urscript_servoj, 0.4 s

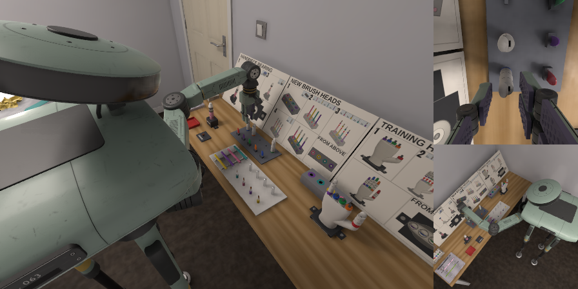R joints -68 99 84 79 82 98 86, 745 281 91, 0 0 -100, -99 12 0, 30. Torso joints 603. Base. Camera 123 -383 723, 40 63 -67, 81 -58 -7
servoj([-1.1935, 1.7344, 1.4651, 1.3754, 1.4336, 1.7071, 1.4931])
rq_move(192)
set_torso([0.603])
set_base([0.000, 0.000, 0.0000])

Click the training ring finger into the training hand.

servoj([-1.1985, 1.7144, 1.4810, 1.3892, 1.4491, 1.6849, 1.4881])
